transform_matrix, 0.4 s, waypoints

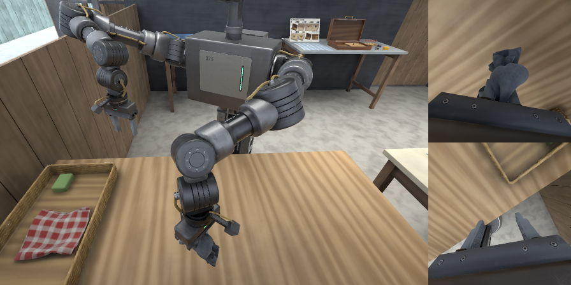R 428 -279 201, 0 0 -100, 13 -99 0, 66. L 669 173 131, 0 0 -100, 97 -24 0, 17. Base. Camera 916 316 683, -72 -32 -61, -42 90 3
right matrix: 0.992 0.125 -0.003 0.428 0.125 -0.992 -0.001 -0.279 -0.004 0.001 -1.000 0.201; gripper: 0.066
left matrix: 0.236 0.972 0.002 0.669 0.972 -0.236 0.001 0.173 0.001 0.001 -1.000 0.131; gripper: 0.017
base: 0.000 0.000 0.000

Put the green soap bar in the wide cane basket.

left matrix: 0.240 0.971 0.002 0.669 0.971 -0.240 0.001 0.173 0.002 0.002 -1.000 0.132; gripper: 0.009
base: 0.000 0.000 -0.051
